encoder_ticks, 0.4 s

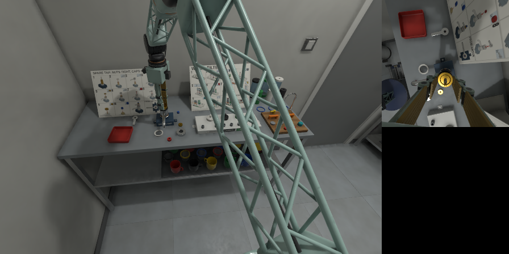R joints -18 48 80 0 53 -52, 897 282 148, 0 0 -100, 94 -34 0, 47. Torso joints 143. Camera 62 201 737, 72 -8 -69, -10 -99 0
1844,2590,2955,2052,2646,1455,47,143

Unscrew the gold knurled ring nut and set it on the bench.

1843,2591,2950,2047,2651,1029,37,143
